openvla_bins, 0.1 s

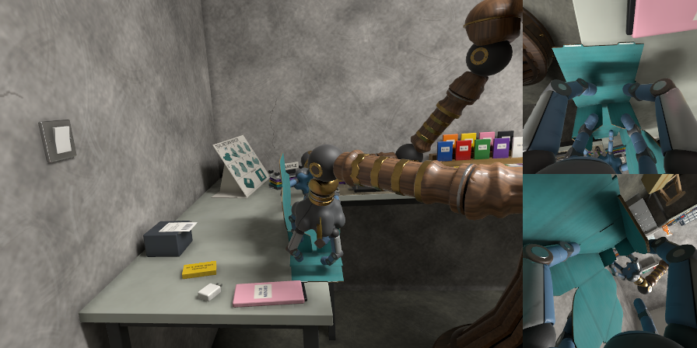R 171 97 1137, -13 54 -83, 13 -82 -56, 152, tips 0 -83 179, 89 1 179, 0 88 179, -88 0 179. L 137 200 877, -2 79 61, -79 37 -50, 72, tips 0 45 179, 45 0 179, 0 -47 179, -46 0 179. Base. Camera 1236, -8 -97 -21

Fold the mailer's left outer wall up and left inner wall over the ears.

128 128 129 128 128 128 255 128 128 128 128 128 128 128 128 128 128 128 128 134 127 117 136 115 128 86 128 125 128 125 128 128 128 132 127 131 128 128 128 128 128
